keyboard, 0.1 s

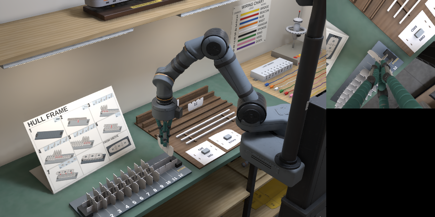R 13 1005 1361, 1 100 1, 83 -2 56, 6. Base. Camera 1125, 0 53 85, 100 -1 0

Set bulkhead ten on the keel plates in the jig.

> a7 f1 s16 q2 x6
